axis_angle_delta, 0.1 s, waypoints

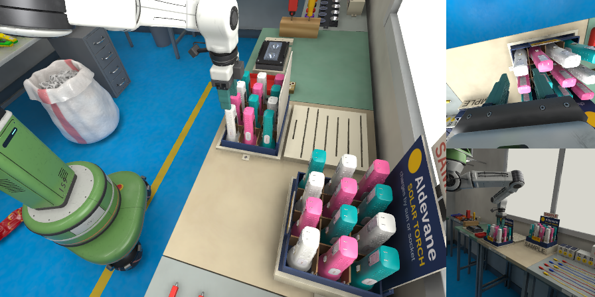R 787 -71 179, 1 0 -100, 37 93 0, 51. Base. Camera 786 -618 630, -5 63 -78, 99 -6 -11

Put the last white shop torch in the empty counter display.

position: 0.0 0.0 4.3; rotation: 0.05 1.00 0.08 0.6
base: 0.0 0.0 0.0
